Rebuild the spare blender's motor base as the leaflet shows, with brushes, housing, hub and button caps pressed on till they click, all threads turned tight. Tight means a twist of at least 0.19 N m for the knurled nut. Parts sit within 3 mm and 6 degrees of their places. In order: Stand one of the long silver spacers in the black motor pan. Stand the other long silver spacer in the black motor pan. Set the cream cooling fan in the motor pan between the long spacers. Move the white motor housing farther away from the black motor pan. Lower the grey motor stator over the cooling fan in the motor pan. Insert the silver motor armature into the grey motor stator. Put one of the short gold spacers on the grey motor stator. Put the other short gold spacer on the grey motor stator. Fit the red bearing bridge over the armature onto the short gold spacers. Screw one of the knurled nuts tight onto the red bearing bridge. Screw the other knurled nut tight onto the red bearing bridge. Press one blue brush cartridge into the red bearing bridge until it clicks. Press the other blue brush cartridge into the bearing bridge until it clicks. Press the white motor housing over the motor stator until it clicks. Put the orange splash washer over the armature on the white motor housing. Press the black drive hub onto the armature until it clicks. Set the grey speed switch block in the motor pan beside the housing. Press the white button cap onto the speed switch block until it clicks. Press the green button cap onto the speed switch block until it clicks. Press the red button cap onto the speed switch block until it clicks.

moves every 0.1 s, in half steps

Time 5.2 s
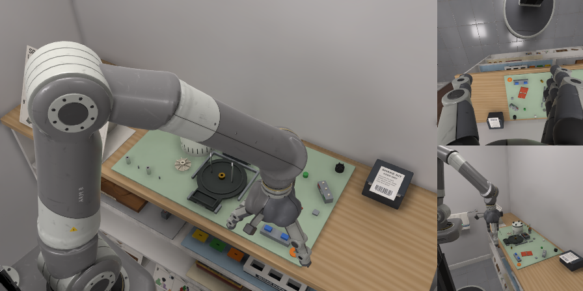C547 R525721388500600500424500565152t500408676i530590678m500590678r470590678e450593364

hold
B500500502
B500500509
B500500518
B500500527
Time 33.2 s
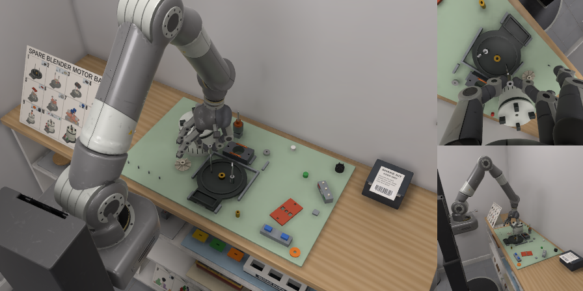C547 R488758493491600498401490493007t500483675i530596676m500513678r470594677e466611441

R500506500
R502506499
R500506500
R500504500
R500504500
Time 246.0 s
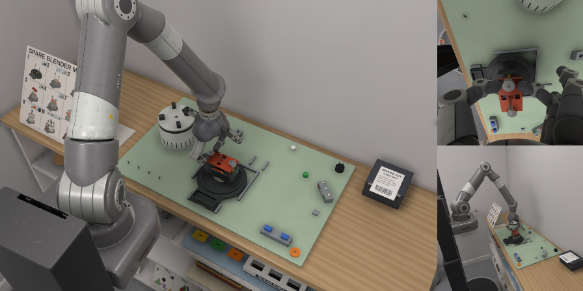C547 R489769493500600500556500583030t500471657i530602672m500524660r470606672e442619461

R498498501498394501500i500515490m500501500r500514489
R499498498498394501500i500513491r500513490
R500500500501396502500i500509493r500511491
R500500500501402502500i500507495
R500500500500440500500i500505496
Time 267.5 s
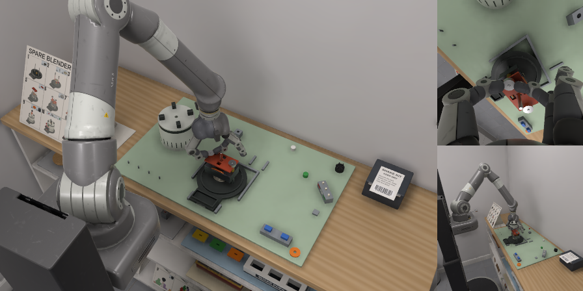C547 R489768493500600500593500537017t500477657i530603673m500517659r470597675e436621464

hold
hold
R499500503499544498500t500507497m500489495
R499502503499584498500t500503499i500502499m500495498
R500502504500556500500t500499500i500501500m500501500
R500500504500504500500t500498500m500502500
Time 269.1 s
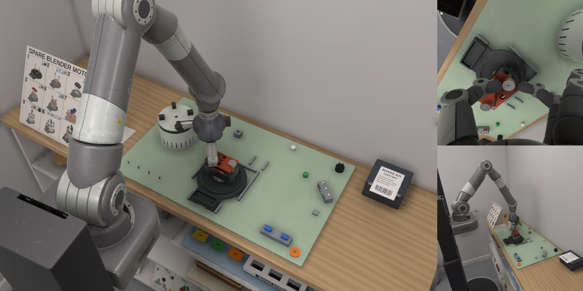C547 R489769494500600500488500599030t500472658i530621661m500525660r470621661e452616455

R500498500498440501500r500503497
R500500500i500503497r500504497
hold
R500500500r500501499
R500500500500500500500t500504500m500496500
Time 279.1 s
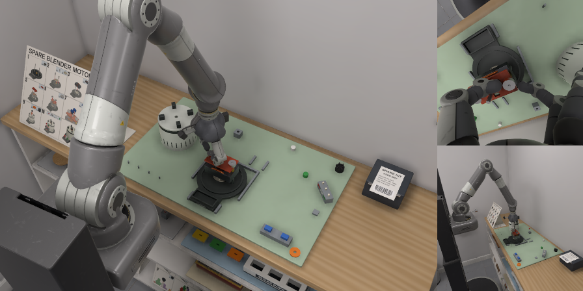C547 R488769493500600500453500588030t500472658i530625657m500525660r470623659e454615454

R500500500500500500500t500504500m500496500r500502498
Rt500505500m500495500
Rm500495500
Rt500499500m500495500
Rt500498499m500495500
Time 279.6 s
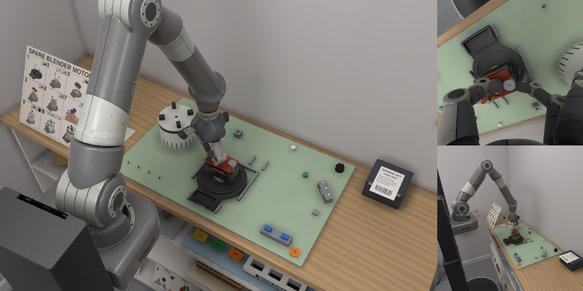C547 R489769493500600500453500588022t500475659i530625657m500520661r470622659e454615454

Rt500500499m500498499
Rt500505497i500497503m500494496r500500499
Rt500508496i500493506m500490494r500496503
R502500499500508500500t500509496i500492506m500488494r500493506
R500498500500546500500t500509497i500492506m500487494r500493505
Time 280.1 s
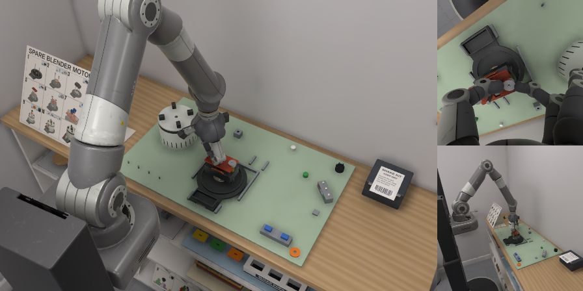C547 R489769493500600500459500591018t500476657i530617663m500518659r470614666e454616454

R500498500500588500500i500492506r500495503
R502500499500606500500i500492505r500496503
R502500499500610500500i500492505r500493504
R500500500500610500500i500492505r500493504e456512525
R500500500500608500500i500492505r500496502
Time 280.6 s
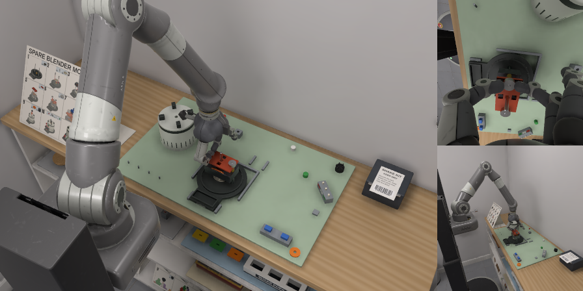C547 R489769493500600500556500583018t500477657i530606671m500518660r470604672e445618460

R500500500500608500500i500492505r500495502
R500500500500600500500i500492504r500495503
R500500500502562499500r500494503
Rr500495502
Ri500497501r500497501
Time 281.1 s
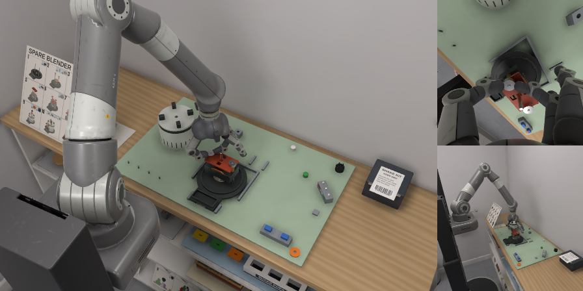C547 R489769493500600501593500537018t500477658i530597675m500518660r470597675e437620463

Rr500497501
R501500502498506501500t500506497m500490495
R501500502498546501500t500502499i500501500m500496498r500499500e472514517
R500500500499578498500t500499500i500502499m500501500r500501500
R498500501499554498500t500498500m500502500
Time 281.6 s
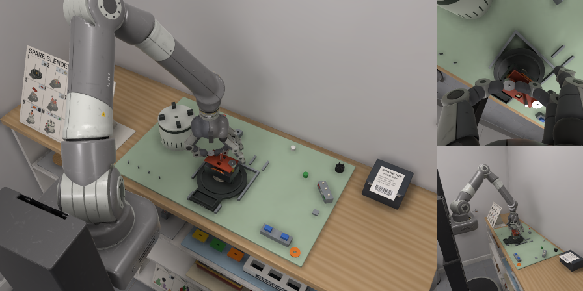C547 R489769493500600500600500502021t500475658i530596676m500520660r470597675e433623466

R501500502500504500500t500497500m500503500r500501500
R503500501500450500500t500496500m500503499
R500500500500412500500t500496500i500513493m500505500r500513492
R497500499500396500500i500517490m500504500r500517490
R500500500500394500500t500500501i500516490r500522486
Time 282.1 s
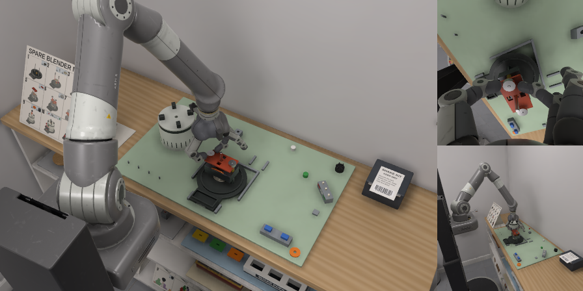C547 R489769493500600500579500562031t500471658i530609668m500525660r470610668e439620462

R500500500500394500500t500501500i500514490r500516489
R499498503500394500500i500510492r500510492e537488480
R498498501500394500500t500501500i500508494
R498500501500394500500i500505496r500502498
R499502498498394501500i500503498r500503497
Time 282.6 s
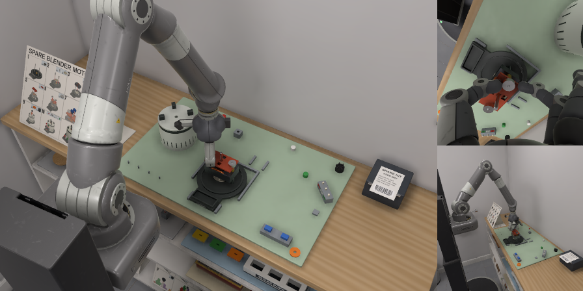C547 R488769493500600500488500599030t500472658i530623658m500525660r470622660e450616456

R502500499498404501500i500502498
R500498500500440500500r500504496
hold
hold
Rr500505496
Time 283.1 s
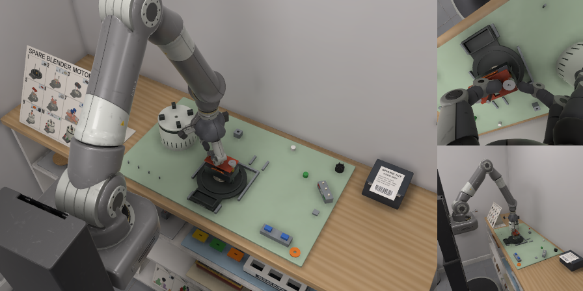C547 R488768493500600500453500588030t500472658i530624657m500525660r470622660e455615453

Rt500504500m500496500r500503497
Rt500505500m500495500
hold
Rt500499500m500495500
Rm500495500
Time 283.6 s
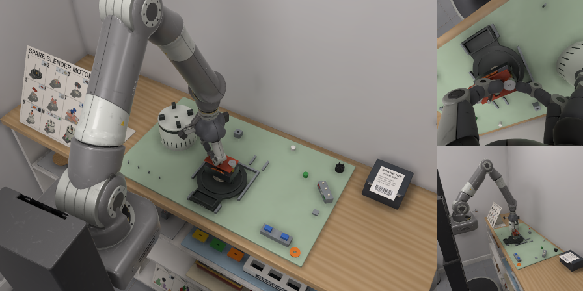C547 R489768493500600500453500588022t500475658i530624657m500520660r470624657e455615453

Rt500499500m500499500
Rt500505497i500499502m500493496r500497503
Rt500511495i500496504m500486492r500493506
R500500500500504500500t500515493i500493506m500480488r500493506
R500500500500528500500t500513494i500493506r500492506
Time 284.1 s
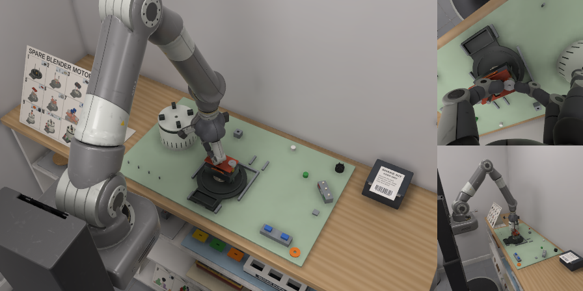C547 R488769493500600500457500590017t500477657i530620661m500518659r470618662e455615454

R500500500500554500500t500514494i500492506m500479489r500492506e478504515
R501500502500566500500i500492506r500492506
R501500502500568500500i500492506r500492505
R500500500500568500500i500492505m500479488r500492505
R500502500500568500500i500492505r500492505
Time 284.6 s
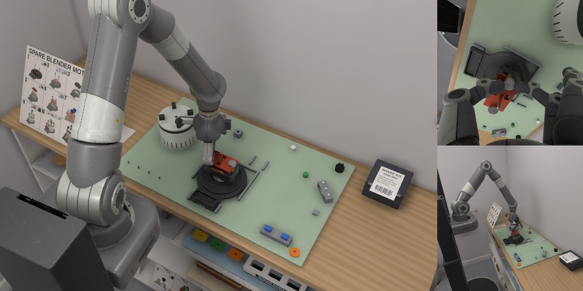C547 R489768493500600500519500598016t500478657i530608670m500517660r470606671e448617457

R500502500500568500500i500492505r500492505
R502502499500568500500i500492505r500493504e470510517
R502502499500568500500
R500502500502568499500
R500502500502568499500
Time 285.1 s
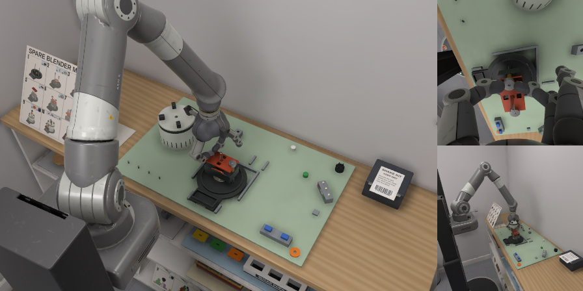C547 R489768493500600500575500567016t500478657i530599675m500517660r470599675e441619461

R500502500500568500500
R500502500497568499500
R500502500499568498500
R500502500500568500500
R500502500500564500500
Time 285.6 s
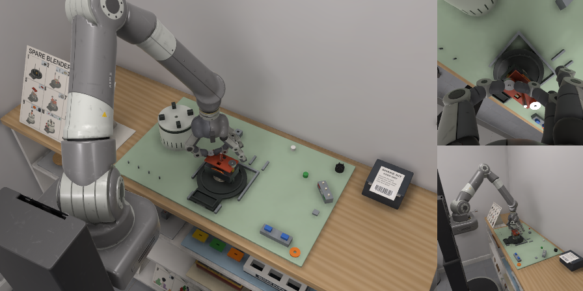C547 R489768493500600500600500508016t500478657i530599675m500517660r470599675e434622465

R500502500500540500500
hold
hold
hold
hold
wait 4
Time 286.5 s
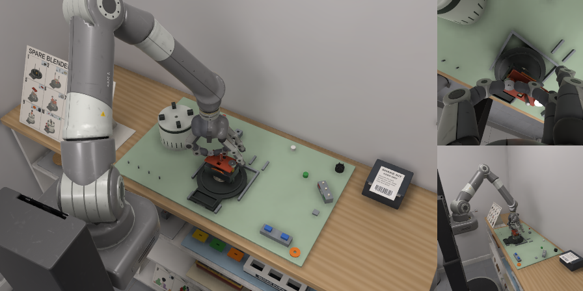C547 R489768493500600500600500497016t500478657i530599675m500517660r470599675e432623466

R500502500499494498500t500507497m500489494
R500502500499484498500t500500501m500499500e498502501
R501502502500452500500t500498500m500501500
R501502502500420500500t500497500m500502500
R500502500500404500500t500496500m500503500
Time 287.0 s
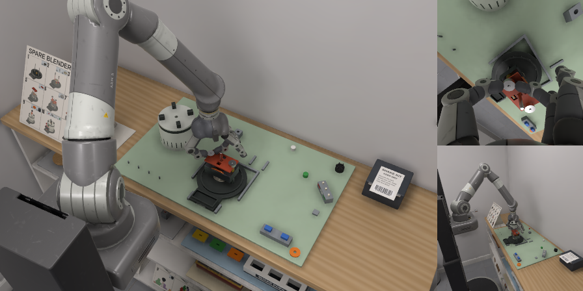C547 R489768493500600500595500531020t500476658i530599675m500520660r470598675e436621464

R499502498500402500500t500494501i500507496m500506500r500507496
R500502500500404500500i500514491m500506500r500515491
R501500502500412500500t500498500i500515491m500504500r500516490
R501498502500446500500t500501500i500514490r500515490
R500498500i500513490r500512490
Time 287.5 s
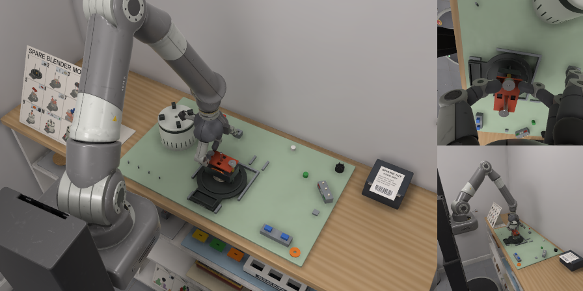C547 R489768494500600500543500590031t500472658i530616664m500526660r470617664e445618459

Ri500510492r500509492
hold
Rt500504500i500503497m500495500r500504497
R500500500500500500500t500505500
R500500500m500495500
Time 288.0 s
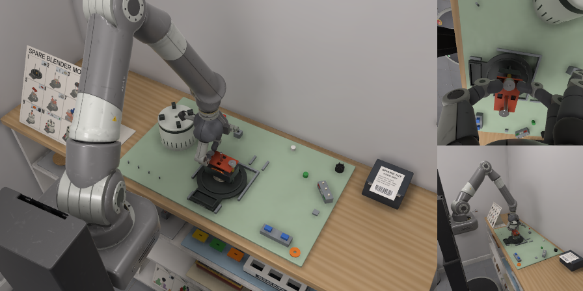C547 R489769493500600500544500590024t500475658i530622659m500522660r470625656e445617459

Rt500498500m500495500
Rm500495500
Rt500502499i500503497m500496498
Rt500509496i500499500m500489494r500496503
Rt500514493i500496503m500482489r500493506
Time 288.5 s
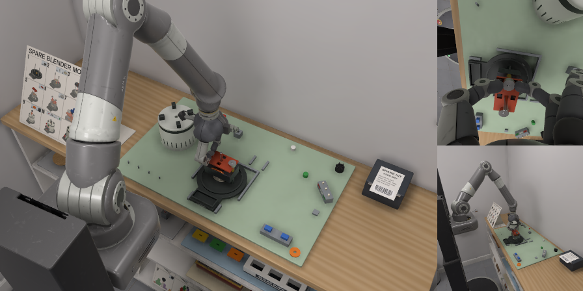C547 R489769493500600500544500590019t500475658i530619662m500518660r470622659e445617459

R499500498500504500500t500514493i500494505m500480488r500492506
R500500500500522500500t500515493i500495504m500479488r500492506e486504509
R500500500500540500500i500496503r500492506
R500500500500548500500i500496503r500492505
R502500499500550500500m500479488r500492505
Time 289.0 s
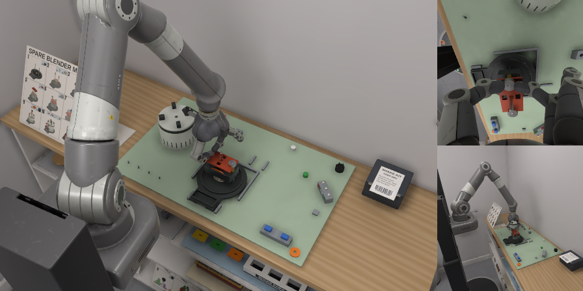C547 R489768493500600500569500573016t500478657i530610669m500517659r470610668e442618461

R502500499500550500500i500497502r500492505
R500502500500550500500r500492505
R500502500500550500500r500492505
R500502500500550500500r500492504
R500502500500552500500
